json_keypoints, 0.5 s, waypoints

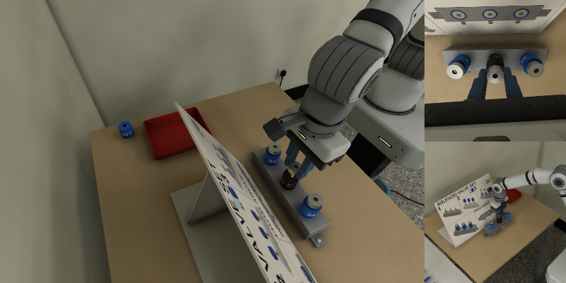R 579 139 109, 0 -1 -100, 4 -100 1, 26. Base. Camera 854 316 514, -28 -58 -76, -90 43 1
{"arm": {"points": [578.9, 140.0, 228.5, 577.9, 162.4, 108.4, 579.8, 116.1, 108.7]}, "base": [0.0, 0.0, 0.000]}

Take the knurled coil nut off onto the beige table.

{"arm": {"points": [573.4, 140.0, 238.0, 572.9, 149.2, 117.9, 573.6, 129.2, 118.0]}}
